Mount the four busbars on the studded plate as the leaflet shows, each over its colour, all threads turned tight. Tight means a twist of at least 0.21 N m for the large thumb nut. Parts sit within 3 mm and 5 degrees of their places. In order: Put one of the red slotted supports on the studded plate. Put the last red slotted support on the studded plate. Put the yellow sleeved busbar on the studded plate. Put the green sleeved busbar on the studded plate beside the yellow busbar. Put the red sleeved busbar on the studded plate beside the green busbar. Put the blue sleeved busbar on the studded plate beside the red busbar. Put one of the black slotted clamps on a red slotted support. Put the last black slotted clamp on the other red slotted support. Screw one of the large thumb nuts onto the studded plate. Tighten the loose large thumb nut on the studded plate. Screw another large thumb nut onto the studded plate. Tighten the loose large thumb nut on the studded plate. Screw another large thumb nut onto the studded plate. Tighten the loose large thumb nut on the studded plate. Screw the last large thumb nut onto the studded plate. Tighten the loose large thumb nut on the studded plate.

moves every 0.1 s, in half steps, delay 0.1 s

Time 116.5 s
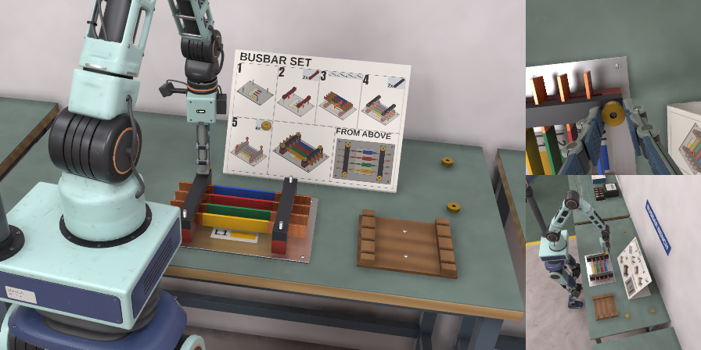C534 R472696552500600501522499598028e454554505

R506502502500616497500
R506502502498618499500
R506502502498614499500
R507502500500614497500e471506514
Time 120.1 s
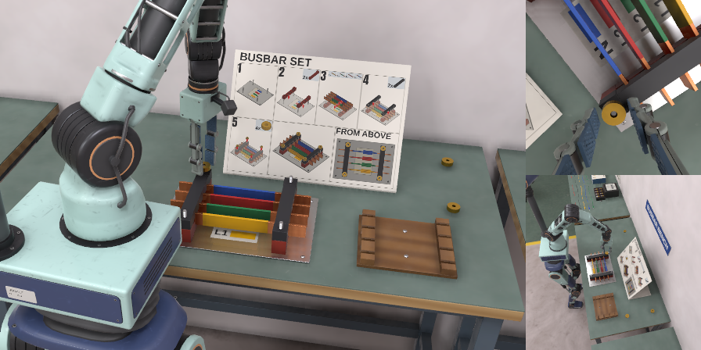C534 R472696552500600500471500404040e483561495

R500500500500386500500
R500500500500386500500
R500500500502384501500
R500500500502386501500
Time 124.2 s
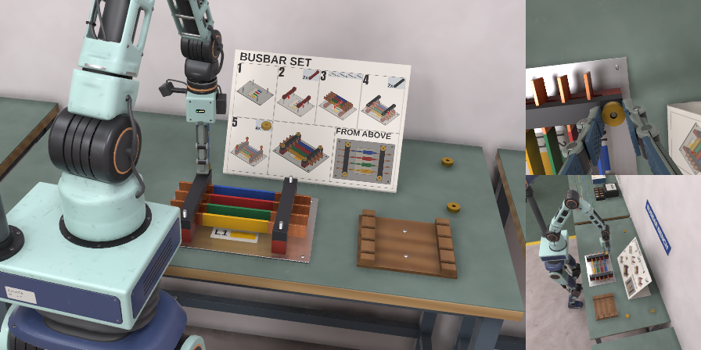C534 R471695552500600501522499598027e454554504

R507504500500616497500
R507504500500616497500
R507504500498616499500e470506515
R506504499498614499500
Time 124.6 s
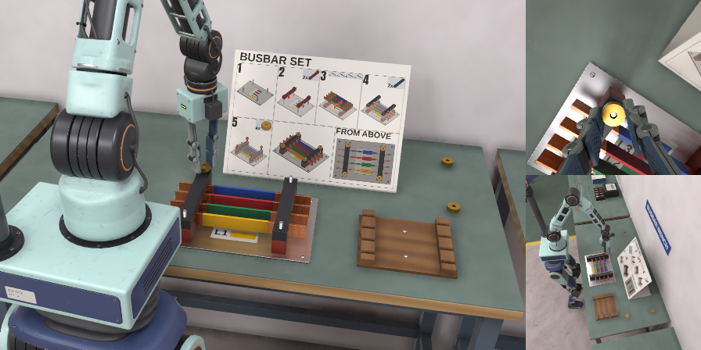C534 R471695553500600500588500547027e447555507

R507504497498612499500
R507504497498592499500
R506504499498568499513
R506504499498536499500
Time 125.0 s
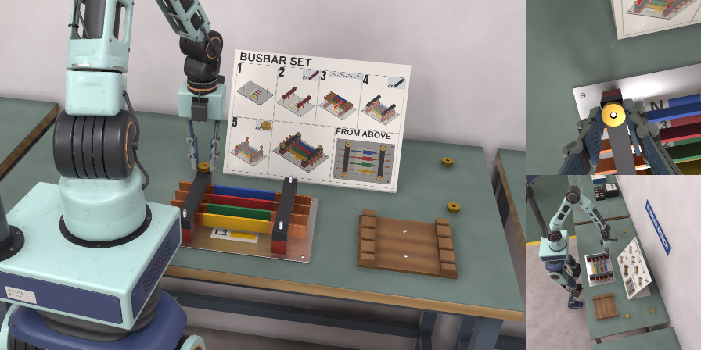C534 R472696553500600500598500480027e441556509

hold
R501502498
R498500499498500499500
hold
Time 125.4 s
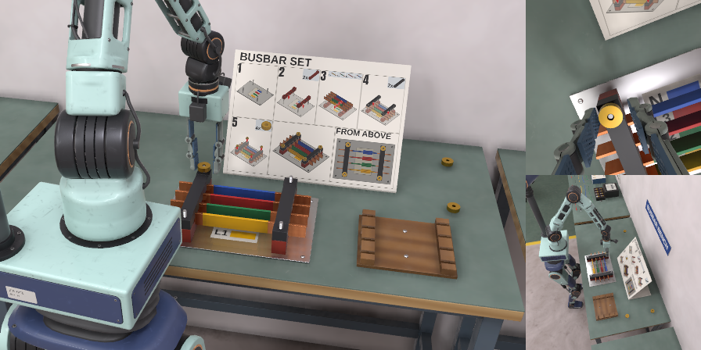C534 R472696552501600500597499475040e440556510

hold
hold
R500500500500452500500
R500500500500404500500
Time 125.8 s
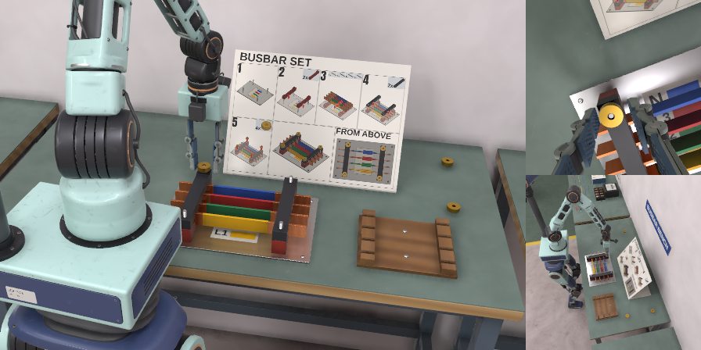C534 R472696552501600499599499488040e441556510

R500500500500386500500
R500500500500386500500
R498500499499384502500e543494484
R500500500499384502500
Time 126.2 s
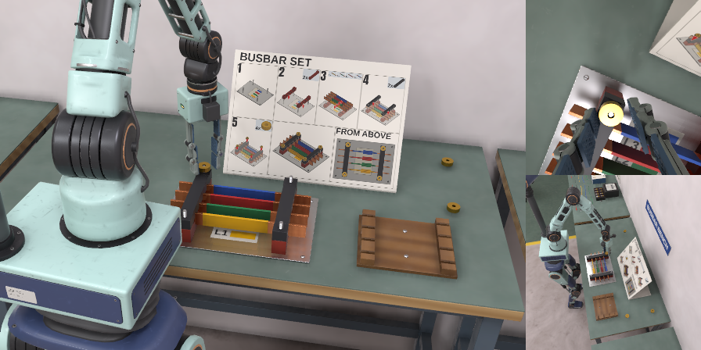C534 R472696552501600500574499567040e449555507

R502500501502384501500
R499500502502386501500
R498500499500386500500
R498500499500386500500
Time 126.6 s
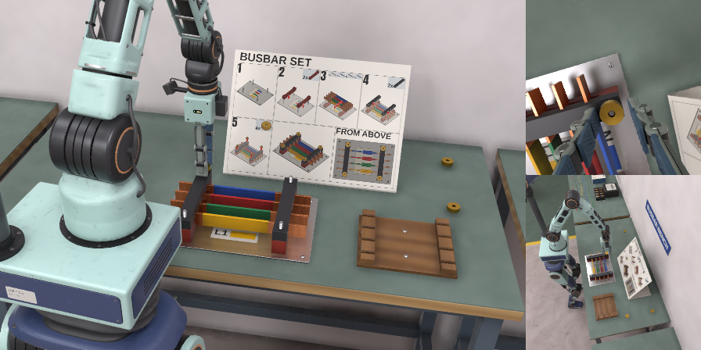C534 R472696552501600501497499600040e456554504

R498500499500384500500
R500500500500386500500
R500500500500386500500
R500500500500384500500
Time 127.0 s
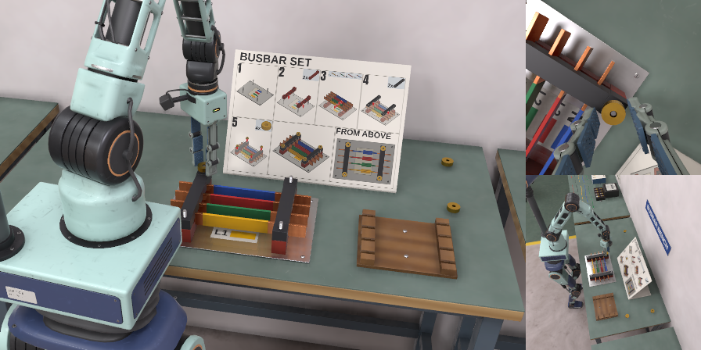C534 R472696552500600501422500562040e463555501

R500500500500386500500e545508485
R499500502500386500500
R500500500502386501500
R497500500502384501500
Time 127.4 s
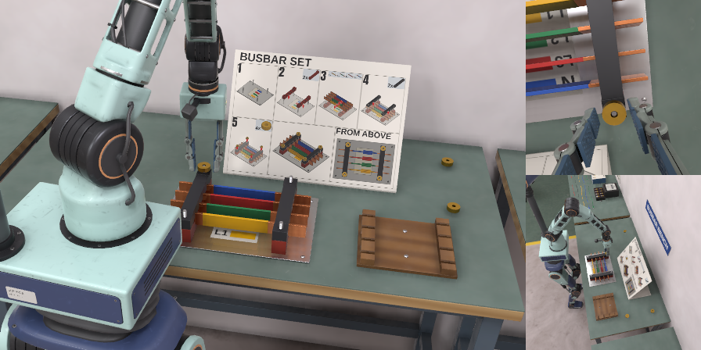C534 R472696552499600501402500480040e472557498

R498500499500386500500
R500500500500384500500
R500500500500388500500
R500500500500384500500
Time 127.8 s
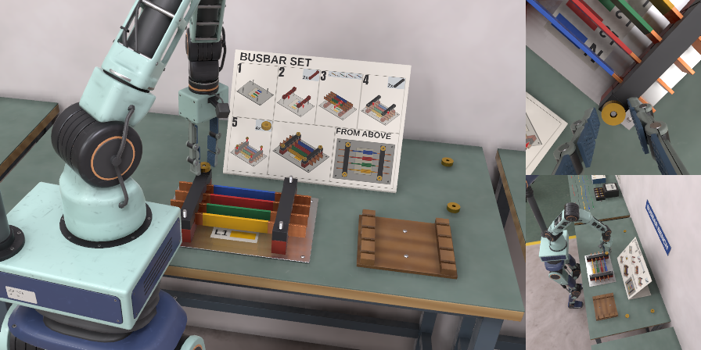C534 R472696552499600499451499413040e481560496

R500500500502386501500
R500500500502386501500
R500500500503386500500e544526487
R499500502501384498500
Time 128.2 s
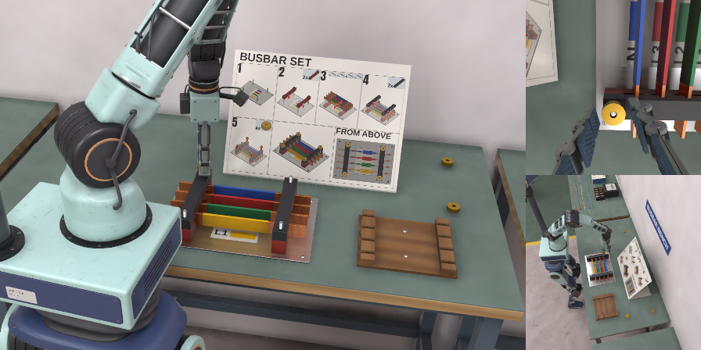C534 R472696552500600499535499406040e490564493

R500500500500386500500
R500500500502386501500
R500500500502386501500
R500502500501390498500
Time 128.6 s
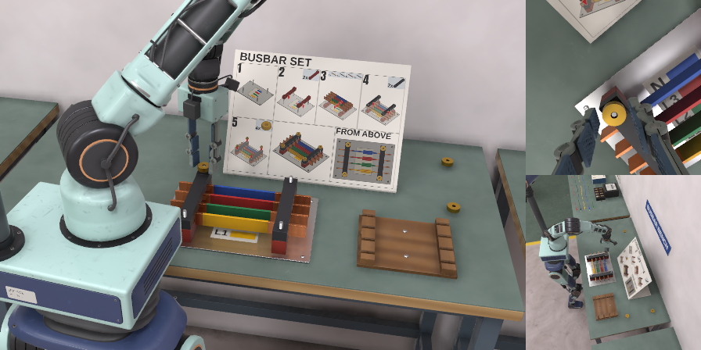C534 R472696552500600499594499465040e498571490

R500502500501410498500
R500500500500434500476e526522491
R500500500500464500500
R500500500
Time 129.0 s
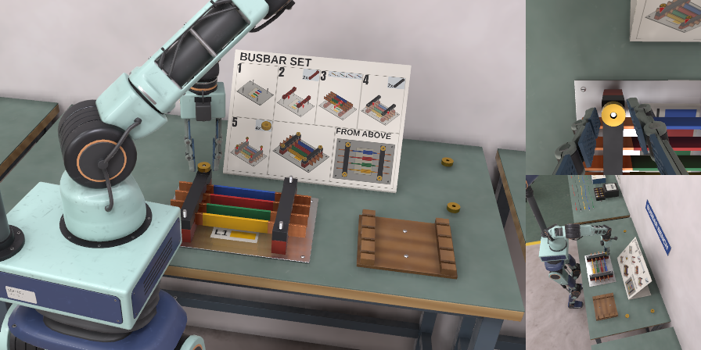C534 R472696552501600499599499516029e503575489

hold
hold
hold
R501500498500500500500
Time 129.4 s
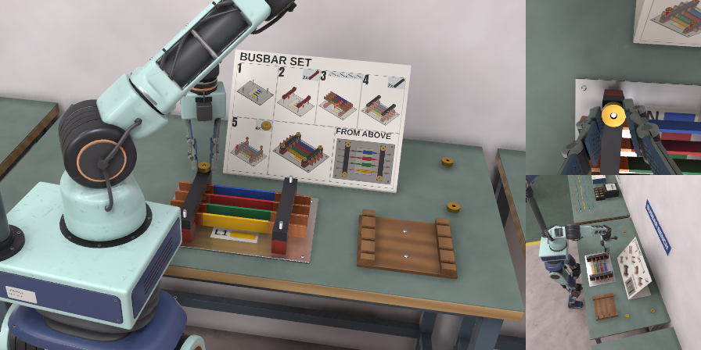C534 R472696552501600500599499516027e503575489

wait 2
R500500500500548500500
R501500498499596502500
R498500499499614502500
R498500499497614500500
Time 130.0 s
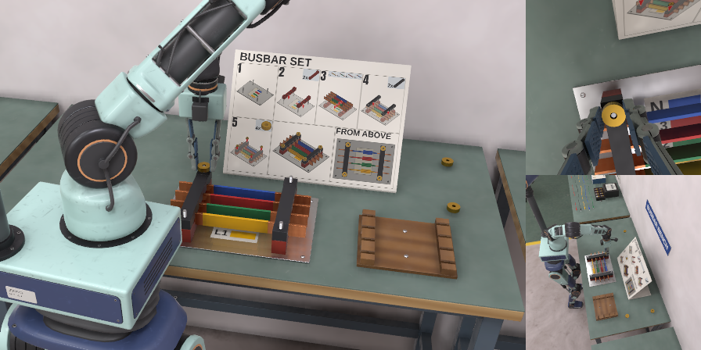C534 R472696552500600500596499471027e498570490

R498500499497616500500e464474514
R498502499497614500500
R498502499498616499500
R497502500498616499500
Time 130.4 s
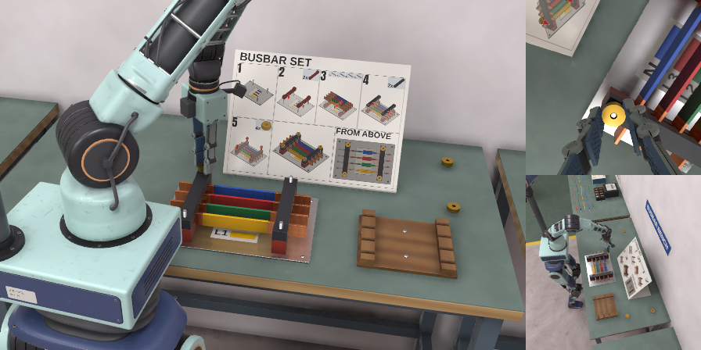C534 R473696552499600499540500408027e489564493

R497502500497614500500
R497502500497616500500e464484514
R497502500497616500500
R498502503499614502500
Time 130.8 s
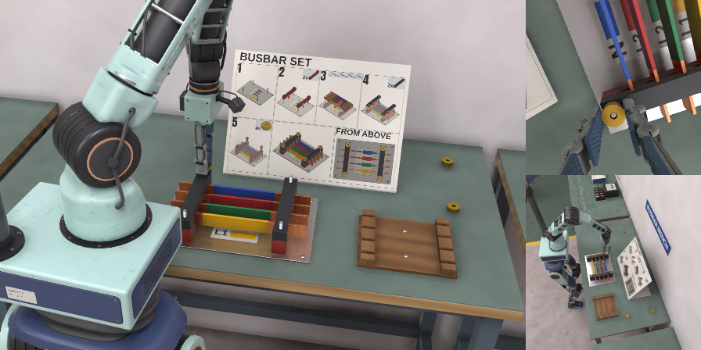C534 R473696552500600500456500410027e480560496

R498502503499616502500
R498502503499616502500
R499502504499614502500
R499502504499616502500
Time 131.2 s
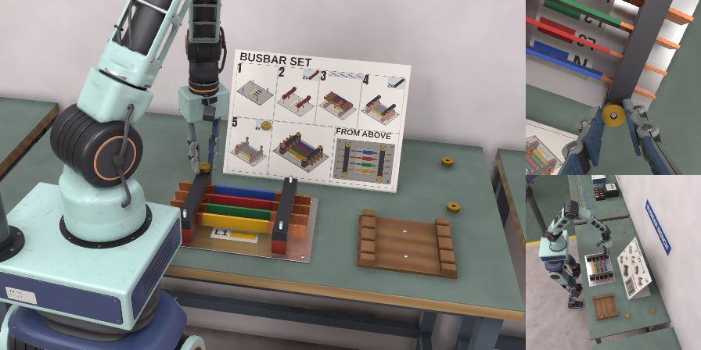C534 R472696552499600501403499475027e471556498

R502502504500614500500
R502502504500616500500e468494514
R502502504500616500500
R504502505500614500500
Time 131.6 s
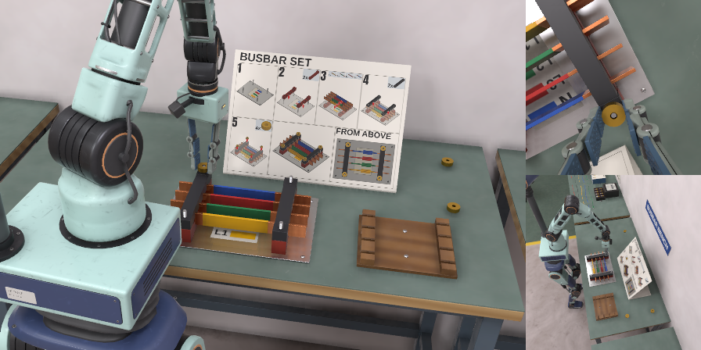C534 R472696552499600501418499557027e464555501

R505502503500616500500
R505502503498616499500
R506502502498616499500
R506502502500614497500e468502514
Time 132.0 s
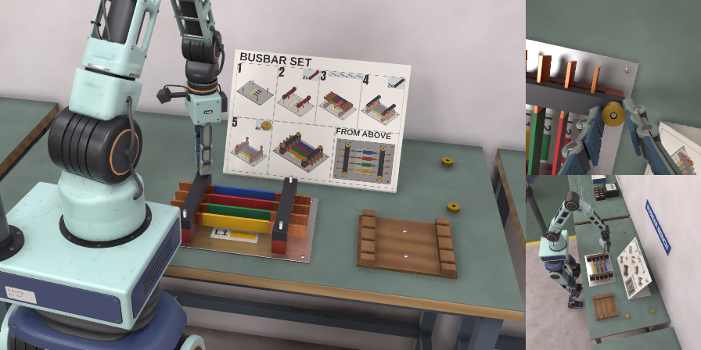C534 R471696552500600501490499599027e456554504

R506502502500616497500
R507502500498618499500
R507502500498616499500
R507502500498614499500
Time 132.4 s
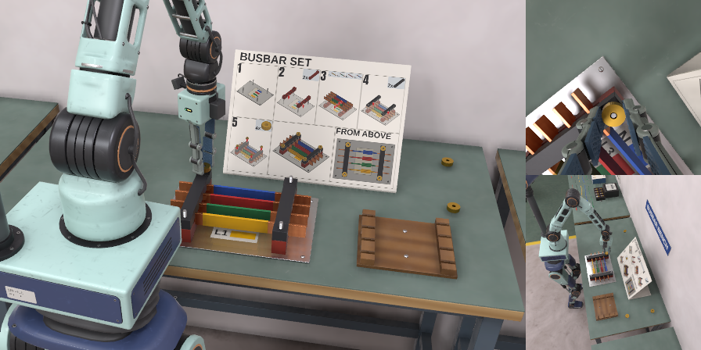C534 R471696552500600501569500572027e449555507

R507502497498616499500
R507502497498612499500
R507502497498592499500
R507502497498566499512
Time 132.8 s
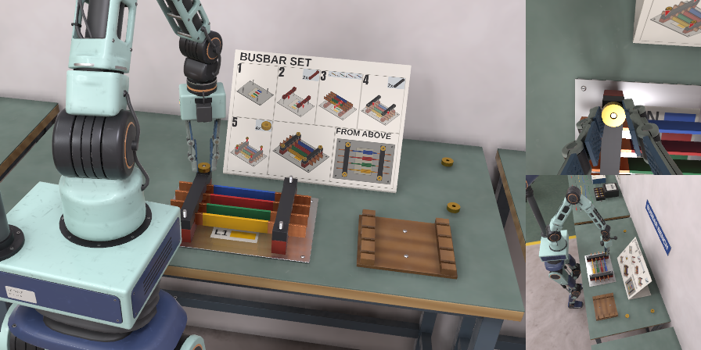C534 R472696553500600500600500498027e441556510

R507502497498536499500
hold
hold
hold
